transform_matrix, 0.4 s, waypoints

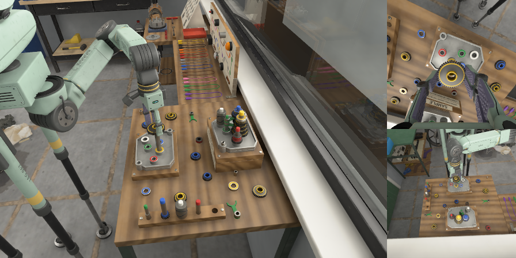R 554 -65 166, 0 0 -100, -34 94 0, 57. Base. Camera 602 -745 708, 9 76 -65, 99 -15 -3
matrix: -0.942 -0.337 -0.002 0.554 -0.337 0.942 0.000 -0.065 0.002 0.001 -1.000 0.166; gripper: 0.057
base: 0.000 0.000 0.000

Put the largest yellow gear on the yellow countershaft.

matrix: -0.942 -0.337 -0.002 0.554 -0.337 0.942 0.000 -0.065 0.002 0.001 -1.000 0.127; gripper: 0.047
